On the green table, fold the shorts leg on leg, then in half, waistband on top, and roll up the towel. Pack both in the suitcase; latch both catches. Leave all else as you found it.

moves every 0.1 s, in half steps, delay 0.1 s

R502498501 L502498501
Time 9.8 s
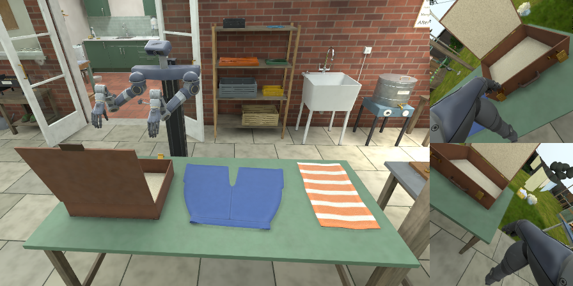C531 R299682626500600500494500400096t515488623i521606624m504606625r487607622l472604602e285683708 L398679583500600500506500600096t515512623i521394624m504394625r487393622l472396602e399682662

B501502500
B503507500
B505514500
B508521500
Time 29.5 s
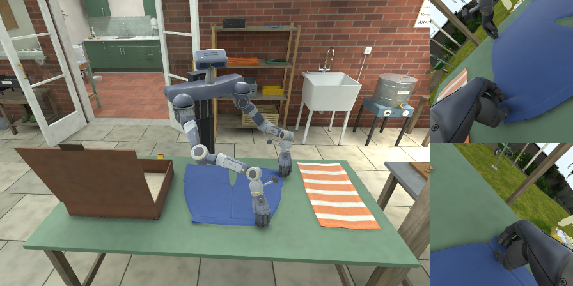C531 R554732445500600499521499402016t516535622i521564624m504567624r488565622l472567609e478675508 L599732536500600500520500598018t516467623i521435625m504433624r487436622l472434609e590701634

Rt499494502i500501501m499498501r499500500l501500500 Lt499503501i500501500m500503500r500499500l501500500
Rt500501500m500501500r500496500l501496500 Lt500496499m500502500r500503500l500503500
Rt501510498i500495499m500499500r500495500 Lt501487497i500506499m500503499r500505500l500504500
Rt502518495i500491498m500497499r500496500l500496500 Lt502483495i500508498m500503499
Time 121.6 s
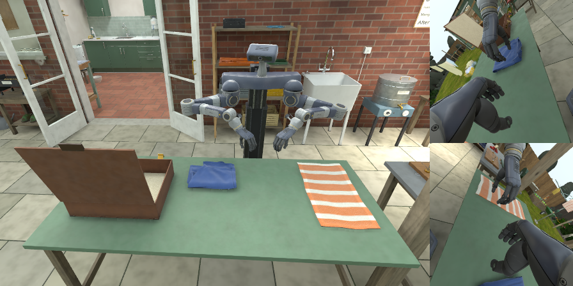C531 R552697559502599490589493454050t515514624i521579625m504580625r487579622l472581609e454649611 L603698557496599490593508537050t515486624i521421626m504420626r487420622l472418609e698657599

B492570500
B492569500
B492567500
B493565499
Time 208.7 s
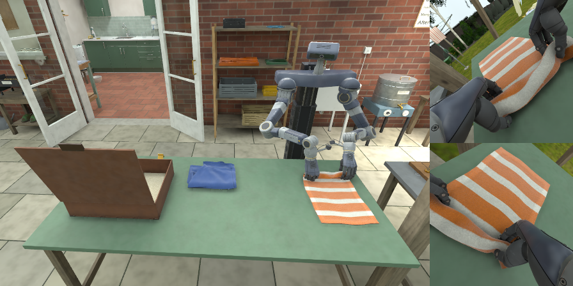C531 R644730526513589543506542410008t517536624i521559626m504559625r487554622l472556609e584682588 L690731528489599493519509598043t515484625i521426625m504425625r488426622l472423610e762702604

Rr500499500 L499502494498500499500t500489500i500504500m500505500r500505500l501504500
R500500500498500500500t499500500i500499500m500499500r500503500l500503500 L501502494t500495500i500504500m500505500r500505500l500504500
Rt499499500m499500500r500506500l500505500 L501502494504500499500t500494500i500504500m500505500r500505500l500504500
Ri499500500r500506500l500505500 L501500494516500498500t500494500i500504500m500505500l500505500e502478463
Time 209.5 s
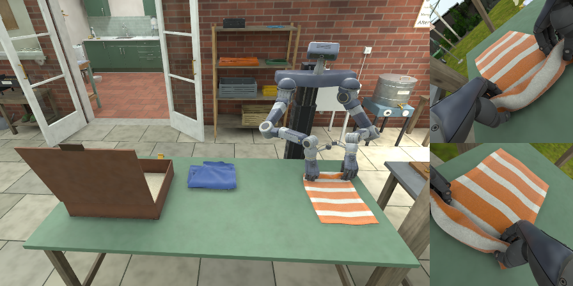C531 R644730526513590541506541409011t516534625i520560626m504559625r487559622l473562609e584682588 L690731525491599506518495598022t515473625i521436625m504436625r488437622l472434610e761697594

Rt499501499i501499500m500499500 L499498494529500499500t502476492i500511496m500506497
R500498502498500500500t499502499 L499498494528500498500t503470488i499515495m500508497
Rl500499500 L500498492528500498500
L500498492526500498500t501480491l500501500e480468459
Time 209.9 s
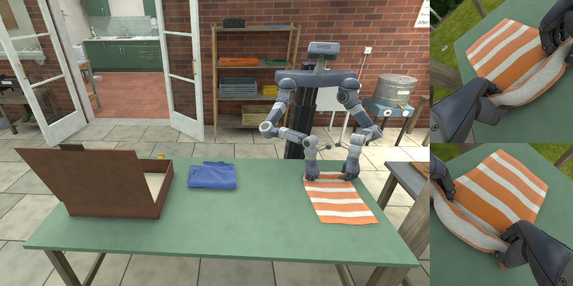C531 R644730526513590541506540409011t515534624i521559626m504559625r487560622l473562609e584683588 L690731524492596528518474595005t517460621i521440624m504440623r488441622l472439610e758691585

L499498496520500499500i500513496m501505499r500501500l500502500
Rt499502500i499500500m500501500 Lr500502500l500503500
L500498502502500500500t501482492
Lt500483493i500511496r500502500l500502500
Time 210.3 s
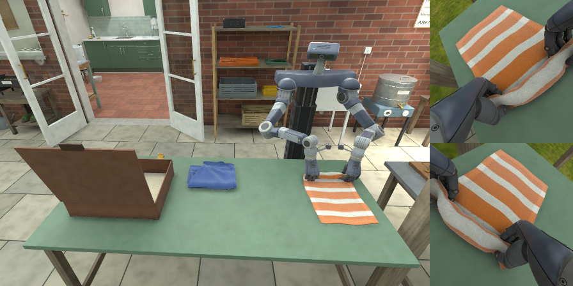C531 R644730526513591540506540409010t515534624i521559626m504559625r487560622l473561609e584683589 L690730523493591542518460590004t517460622i521440624m504441624r488442622l472440610e755686579

Rm500499500 Lt500486495i499510497m500504499
Rt500502500i500498500m500499500r500495500l500496500 Lt501482492i499512496m500505498
R502498500504500499500t501509497i500494498m500497499r500494500l500494500 L498498500504500501500t501477490i499515495m500507498r500501500l501501500
R502496500506500499500t502518494i500489497m500495498r500494500 L498496499508500500500t501476489
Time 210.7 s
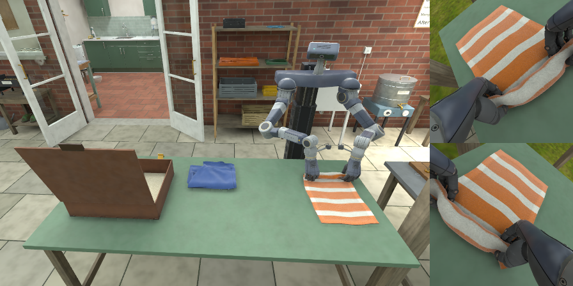C531 R644730526513590541506540409010t515535625i521559626m504559626r487558622l472559610e584683589 L690730523493590542518460590004t517460622i521441625m504442624r488444622l472442610e755686579

R501494498508500498500t503528488i500485494m500492496 L500494498508500498500i499516495r500501500l500501500
R500494498510500500500t504530486i499484493m501492496 L500494498508500498500t501475488i499516494m500508497r500502500l500502500
R499492496510500500500i499484493l500499500 L499492496510500500500i499517494
R501490494510500500500 L499490494512500499500m500508497r500502500
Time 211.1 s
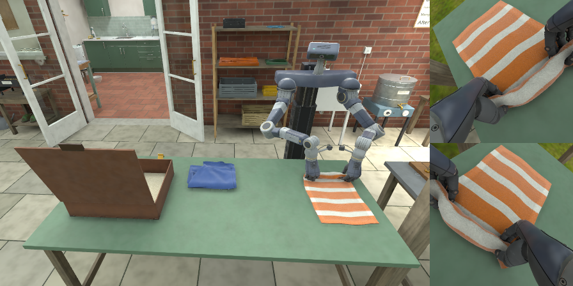C531 R644729525513587547506547412005t515538624i521557625m504558625r487554622l472555609e586681586 L689729522493587548518453587003t517460623i521441625m504443624r488446622l472444610e753684577

R500488492512500499500m500492497r500498500 L501490494512500499500t502474488l500501500
R500488492512500499500 L500488492512500499500i499517493r500501500
R500490492512500499500t503529486 L500488490512500499500t502473487m501508497r500501500l500501500
R500490490510500500500l500499500 L498490490510500500500
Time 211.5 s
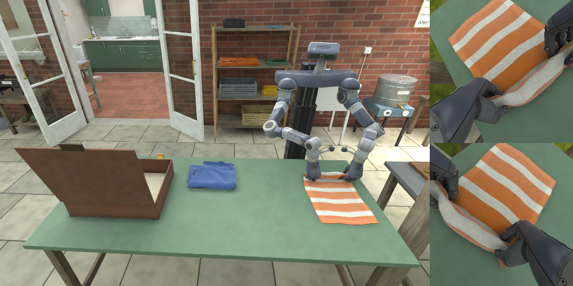C531 R644726523514582555506555416005t515538624i522557625m504558625r487553622l472555609e589678582 L689727521494582557517445582003t517461623i520442625m504444625r488447622l472445610e749680573

R500492490510500500500i498484493 L500494490510500500500
R499494488510500500500m500492497 L501496487508500500500l500501500
R499496486508500500500 L499496486508500500500
R499498486506500501500 L499496486508500498500
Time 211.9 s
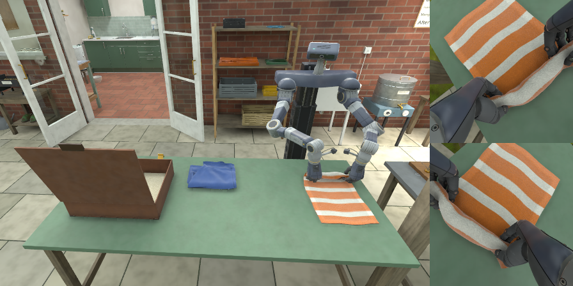C531 R644725521514578561507561421005t515538624i521557625m504557625r487553622l472554609e593674578 L689725518494578563517439577003t517461623i520442625m505444625r488448622l472446610e745677569

R499498486506500499500t504530486 L499496486506500499500
R499498486506500499500m501492497 L499498488504500499500
R499498488 L501500487504500499500
R500500490502500500500i499483494 L500502490504500499500
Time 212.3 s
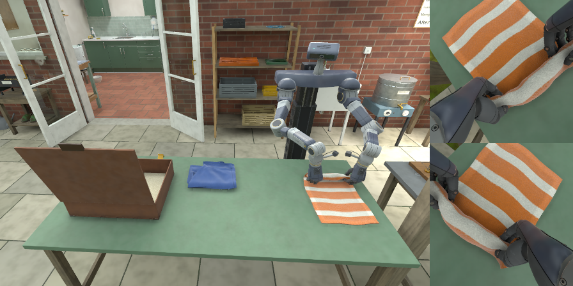C531 R644725517515575565507565424005t515537624i521557625m504557625r487553622l472554609e598671575 L689725514494575566517435574003t517461623i520442625m505444625r488448622l472447610e739673566

R500504490504500499500 L500502490
R500506492 L500504490502500500500
R498506492502500501500i500483493m500492497r500498499l500499500 L500506492
R498506492t504532486 L501506494502500500500
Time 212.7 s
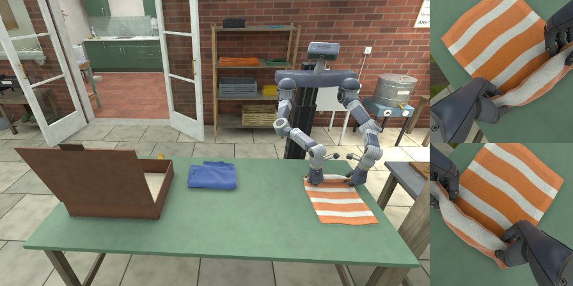C531 R644726514515573567507566426005t515537624i520556625m504557625r487553622l472554609e602669572 L689726511495573568517433573003t517461623i520442625m505444625r488448622l472447610e735670565

hold
Rt504532485m501491497 L500500502
Rr501498500l500499500
Ri498482493
Rt504532485m500491496
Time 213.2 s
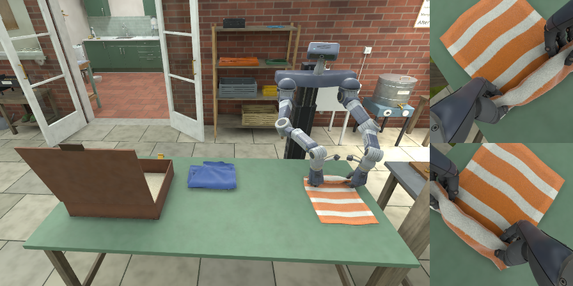C531 R644727513515573567507567426004t515537625i522556626m504557625r487552622l472553609e605668571 L689727510495573569517433572003t517461623i520442625m505444625r488448622l472447610e732669564

R500500502492500500500t503529487i499484493m500492496r500499499l500501500 L500498502492500502500t501478491i501514495m500506498
R502498500478500501500t502518494i501491497m500495498r500502499l500503500e461514517 L500498500478500501500t500483493i501511496m500505498
R502494500472502502500t501503499i501500499m500501500r500507499l500507500 L498496500472500502500t500485495i500510497m500504499l500499500
R502494500476500502500t500501500m500499500r500505500l500505500 L496494501474500504500t499493498i499506498m500502499r500497500l500497500
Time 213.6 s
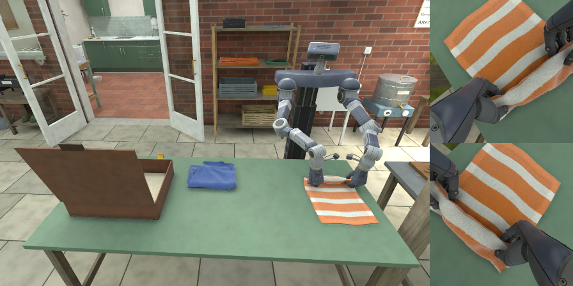C531 R644727513514578561507561421005t515537625i521557626m504557625r488552622l472553609e600670574 L689727510495578563517439577003t517461624i521442625m504444625r488448622l472447610e737672566

R501496498480500501500t500496499i500503499m500503499r500508500l500507500 L500496498478500503500t498503500i500500499m500497500r500492500l499492500e529512512
R501496496480500501500t500499499i500500499m500500499r500502500l500503500 L501498496480500501500t498503501i500501500m500499500r500494500l500495500
R499498496480500501500t500495499i500504499m500505499r500505500l501506500 L499496496482500500500t497508501i500497500m500495500r500492500l500492500
R500498498480500501500t500497500i500502500m500502500r500501500l501503500 L497496497480500503500t498504500i500499500m500498500r500498500l501497500
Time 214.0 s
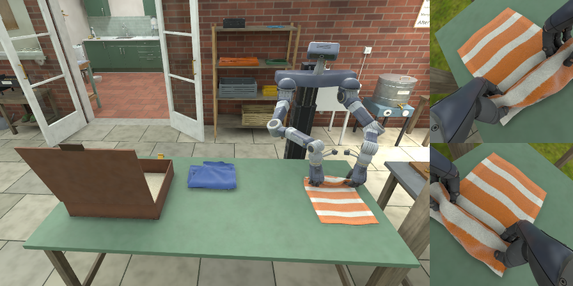C531 R644726511514587548506548412010t515534625i521560625m504559625r488559622l472560609e593673578 L688727509493587549518453586007t517463624i521441625m504442625r488443622l472442610e745676569

R500496498478500501500t500493500i500506500m500505500r500505500l500506500 L499496496478500501500t498508500i500494500m500494500r500494500l501494500
R501496496474500502500t500498500i500502500m500502500r500503500l500503500 L501498496474500502500t500502500i500498500m500499500r500499500l500498500
R501496494472500502500t500497500i500504500m500504500r500505500l500505500e478512520 L499496494472500502500t500504500i500495500m500495500r500494500l500494500
R501498494472500502500i500501500m500502500l500502500 L499496494472500502500t501499500i500500499m500499500r500499500l500499500
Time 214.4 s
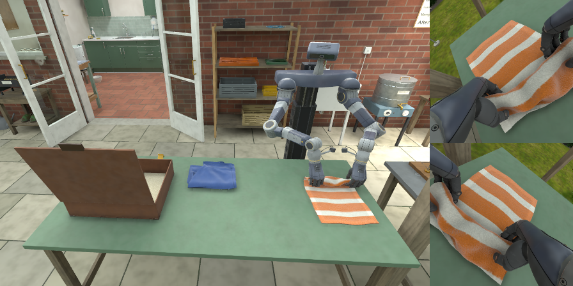C531 R644726509512595530506529405021t515528624i521564625m504564625r488563621l472566609e588677582 L688726506492595531519470594020t514471625i521436626m504437626r488437622l473435610e750680573

R499498494472500502500t500497500i500504500m500504500r500505500l500504500 L499498496472500502500t501503500i500496500m500495500r500495500l500495500
R501496496472500502500t500499500i500501500m500501500r500501500l500501500 L501498496472500502500t501500500i500499500m500499500r500499500l500499500
R501496496472500502500t500496500i500504500m500504500r500504500l500504500 L499498496474500502500t500505500i500495500m500495500r500495500l500495500e517516521
R501498496476500502500t500499500i500501500m500501500r500501500l500502500 L499498496476500502500t500501500i500499500m500499500r500499500l500500499
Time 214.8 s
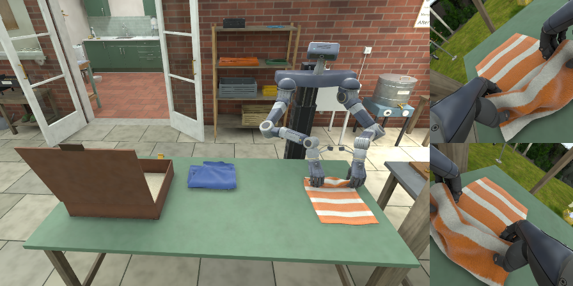C531 R644726507510599509505508400026t515527624i521567625m504567625r488568622l472569609e584681587 L688726504490599510519492598024t515473625i521433625m504433626r488433622l472431610e755685579

R499500496478500501500t500496500i500504500m500504500r500504500l500504500 L501498494476500502500t500505500i500496500m500496500r500495500l500495500
R501502496478500501500t500499500i500501500m500501500r500501500l500501500 L499500496476500502500t500500499i500501500m499500500r499500500l500499500
R501500496478500501500t500496500i500504500m500504500r500504500l500504500e494518520 L499500496478500501500t500504500i500496500m500496500r500496500l500495500
R501500496476500502500 L499500496478500501500t500503500
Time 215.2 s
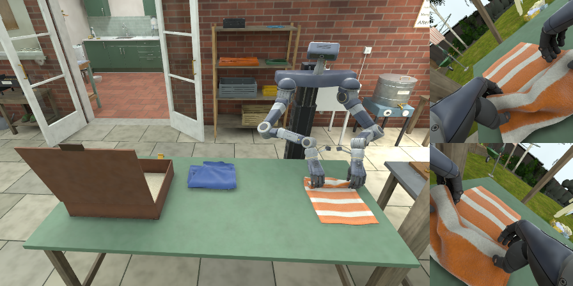C531 R644726504509599490505490401032t515524624i521570625m504570625r487571622l472573610e582686592 L687726502489599491519511598031t515476625i521430625m504430626r488429622l472428610e757690584

R500500498482500500500r500502500 L500500498484500502500
hold
L500498502498500500500
hold
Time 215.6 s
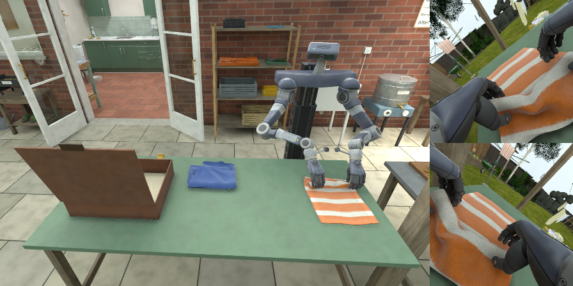C531 R644726503509597478506477403037t515521624i521573625m504573625r487573622l472575610e582689596 L687726500488597480519522596036t515479625i521427625m504428626r488427622l472425609e758693587

hold
hold
R500500498508500500500t500499500i500501500m500501500r500501500l500501500 L501500498510500500500t500503500i500498500m500497500r500497500l500498500
R499502496518500500500t500498500i500502500m500502500r500502500l500502500 L500502492518500498500t500504500i500497500l500497500
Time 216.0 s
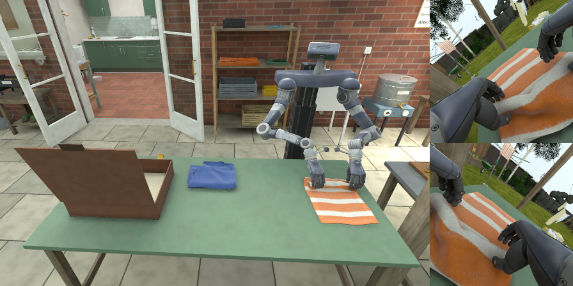C531 R644726503509597479506479402037t515521624i521573625m504573625r487573622l472575610e582689596 L687726500488597481519521596036t515479625i521427625m504427626r488427622l472425609e758693587

R499502494522500499500 L498502490520500497500t500504500i500496500m500496500r500496500l500496500
R501502494522500499500 L498504492522500499500t500503500
R499502496522500499500 L499502496522500499500
R500504500524500498500 L500502498522500499500e485470469
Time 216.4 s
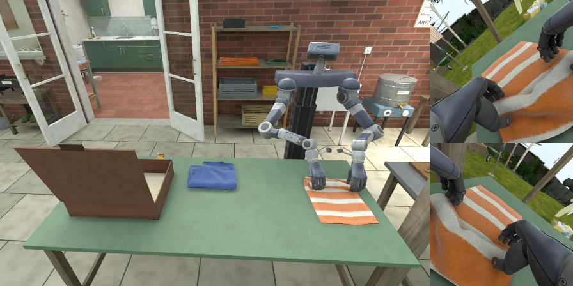C531 R644727502510599496505495400040t515519624i521575625m504575625r487575622l472577610e583684590 L687727499490599498519504598045t515483625i521423625m504423626r488423622l472421609e755688581

R500504500524500498500 L500504498524500498500
R500504498524500498500e521472468 L500504498524500498500
R500504498526500498500 L500504498522500499500
R500502500524500498500t500502500i500498500m500498500r500498500l500498500 L502504500522500497500t500498500m500501500r500503500l500503500
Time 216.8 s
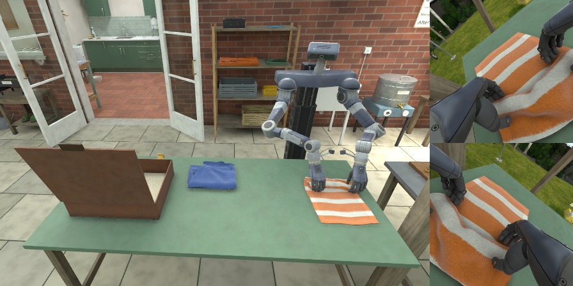C531 R644728502511598515505515401041t515519624i521575625m504575625r487575622l472577610e587679584 L687729499491598516519486597045t515484625i521423625m504423626r488423622l472421609e751682575

R501502504520500499500t501505500m500499500r500495500l500495500 L503502503520500497500t501493499i500503499m500502499r500506500l500506500
R499500506516500498500t500503500i500498500m500497500r500497500l500498500 L501500506516500498500t501486498i500507499m500504499
R500500508514500499500t500504500i500498500m500499500r500495500l500495500 L500502508514498499500t502476494i500513498m500507498r500504500
R500500508512500499500t501513497i500493499m500496499 L502502508514498499500t502472491i499515497m500509498r500503500l500502500
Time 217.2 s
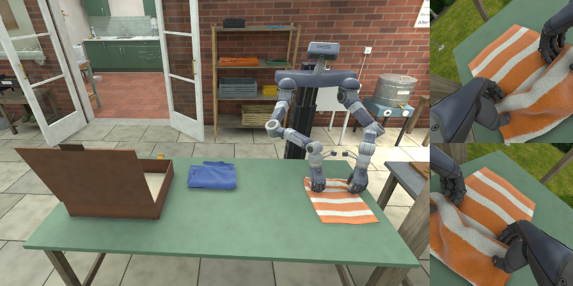C531 R644729503512595530506530405035t515523624i521573625m504573625r487572622l472574610e592675579 L687729499492595530519472594033t516474623i521427625m504426625r488428622l472426609e746678571

R500500508512500499500t502524493i500487497m500493498r500496500l500496500 L502502508514500499500t502477492i499514497m500509498r500504500l500504500
R500500508514500499500t503528490i500484496m500491498r500497500l500497500 L502502508515500501500i500510498m500508499r500505500l500506500
R500500508514500499500t502521492i499488497m500492498r500496500l500496500 L502502508516500498500t501491497r500505500l501506500
R500498508513500501500t501512496i499491498m500493499r500496500l500495500 L502500508516500498500t500491497i500510497m500506499r500505500l501505500
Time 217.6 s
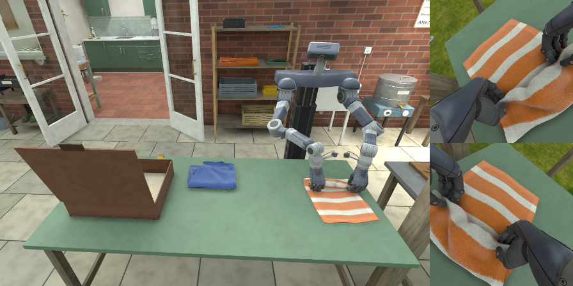C531 R644729505513591540506539408005t517543619i521562623m504565623r487567622l472569610e594674577 L687729501492591540518461591005t517455618i521436624m504434623r488433621l472431609e743676568

R500498508513500501500r500496500 L502500510514500499500t500492498i499510497m500506499r500504500l500504500
R502500510514500499500t501513495i500489498m500495500r500496500l501496500 L502500510512500499500t500491497i499511497m500506499r500504500l500503500
R500500508514500499500i500488497m500495499r500495500l501496500 L502498508512500499500t501489496i500513497m500506499l500503500
R500498508512500499500t502514494m500494499 L503498505514500499500t501488495i500514496m500507498r500503500l500503500
